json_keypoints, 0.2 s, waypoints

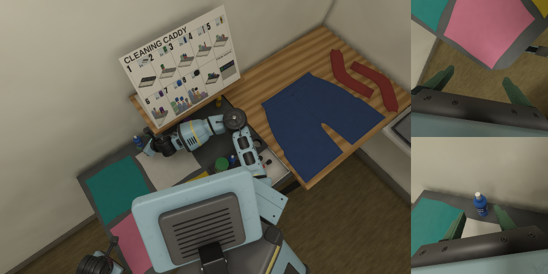R 684 -262 107, 77 5 -64, 7 -100 0, 64. L 435 202 184, 0 0 -100, -100 0 0, 110. Base. Camera 188 -29 1210, 21 -35 -92, -86 -52 0
{"right": {"points": [591.8, -268.2, 183.9, 680.8, -220.6, 106.7, 686.5, -304.1, 107.1]}, "left": {"points": [435.0, 201.6, 303.7, 370.2, 201.6, 183.6, 500.2, 201.5, 183.9]}, "base": [0.0, 0.0, 0.000]}

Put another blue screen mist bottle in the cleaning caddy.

{"right": {"points": [620.4, -268.4, 154.3, 709.5, -224.8, 76.9, 714.7, -300.3, 77.3]}, "left": {"points": [434.7, 200.8, 304.1, 370.0, 200.8, 184.0, 500.0, 200.7, 184.2]}}
